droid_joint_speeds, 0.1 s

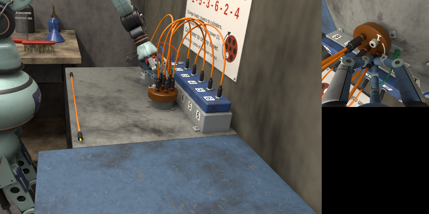R joints -7 35 107 -70 28 -7, 580 -38 110, 41 -38 -83, 30 91 -27, 7, tips 0 -14 144, 4 2 140, -14 7 146. Torso joints 322. Base. Camera 192 -1217 552, 30 86 -42, 95 -29 8

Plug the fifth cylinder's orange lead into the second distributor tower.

[0.00, -0.09, 0.03, 0.09, 0.02, -0.10, 1.00, 0.000, -0.076, 0.041, 0.058, 0.033, 0.048, -0.121, 0.064, 0.085, 0.000, 0.000, 0.000, 0.00]
